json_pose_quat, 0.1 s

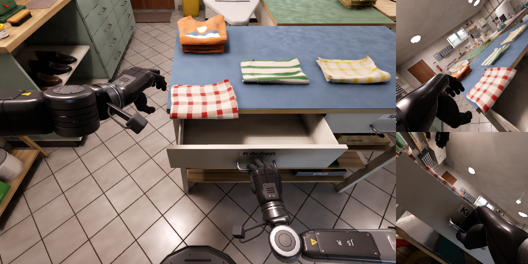R 401 -169 757, 74 4 -67, 67 6 74, 0, tips 15 40 124, 19 53 125, 5 53 124, -13 54 121, -28 52 109. L 507 110 968, 45 -21 -87, -79 37 -50, 50, tips 15 -14 124, 21 -79 125, 4 -79 125, -13 -80 122, -28 -81 109. Base. Head 0 46. Camera 124 0 1307, 62 0 -79, 0 -100 0
{"right": {"position": [0.401, -0.169, 0.757], "rotation": [0.279, 0.622, 0.671, 0.292], "gripper": 0.000, "thumb": [0.015, 0.040, 0.124], "index": [0.019, 0.053, 0.125], "middle": [0.005, 0.053, 0.124], "ring": [-0.013, 0.054, 0.121], "little": [-0.028, 0.052, 0.109]}, "left": {"position": [0.507, 0.110, 0.968], "rotation": [0.139, -0.519, 0.815, -0.217], "gripper": 0.050, "thumb": [0.015, -0.014, 0.124], "index": [0.021, -0.079, 0.125], "middle": [0.004, -0.079, 0.125], "ring": [-0.013, -0.080, 0.122], "little": [-0.028, -0.081, 0.109]}, "base": [0.000, 0.000, 0.000], "head": [-0.001, 0.799]}

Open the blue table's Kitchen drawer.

{"right": {"position": [0.400, -0.169, 0.759], "rotation": [0.275, 0.624, 0.669, 0.296], "thumb": [0.019, 0.071, 0.108], "index": [0.019, 0.036, 0.117], "middle": [0.005, 0.049, 0.122], "ring": [-0.012, 0.051, 0.120], "little": [-0.027, 0.049, 0.108]}, "left": {"position": [0.507, 0.110, 0.967], "little": [-0.028, -0.082, 0.109]}}
